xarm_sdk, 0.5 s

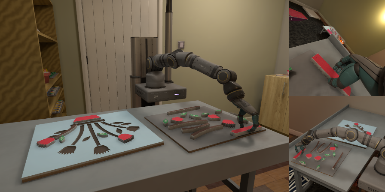R 720 119 30, 0 0 -100, 100 9 0, 25, tips 13 21 105, 18 58 105, 4 59 105. Base. Camera 1215 -472 329, -92 31 -24, 33 95 -2
arm.set_servo_cartesian([719.8, 119.4, 29.7, 179.8, -0.2, 95.0])
arm.set_gripper_position(266)
arm.move_thumb(12.7, 20.6, 104.5)
arm.move_index(18.1, 57.8, 105.3)
arm.move_middle(3.8, 59.0, 105.1)
base.move(0.0, 0.0, 0.0)

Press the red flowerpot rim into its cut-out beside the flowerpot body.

arm.set_servo_cartesian([719.6, 118.7, 27.1, 179.8, -0.2, 95.0])
arm.set_gripper_position(45)
arm.move_thumb(12.7, 26.6, 103.7)
arm.move_index(17.6, 52.1, 104.7)
arm.move_middle(3.8, 55.2, 105.2)
base.move(0.1, 0.0, 0.0)
